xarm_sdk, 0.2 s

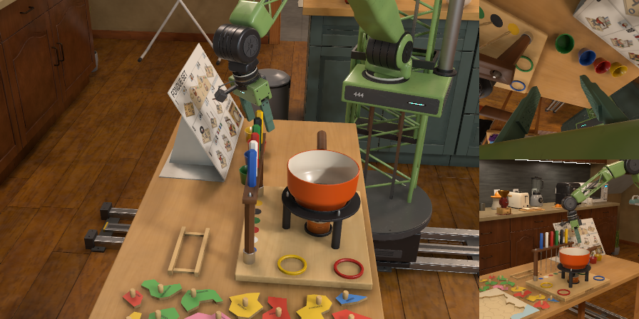R 850 -181 193, -25 17 -95, -50 -86 -2, 74. Base. Camera 2196 350 885, -80 -35 -49, -40 92 0
arm.set_servo_cartesian([850.2, -181.0, 193.3, -178.7, 17.7, -29.7])
arm.set_gripper_position(605)
base.move(0.0, 0.0, 0.0)

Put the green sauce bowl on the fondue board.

arm.set_servo_cartesian([857.0, -209.6, 159.7, -179.7, 27.9, -27.9])
base.move(-0.1, -0.2, 0.0)
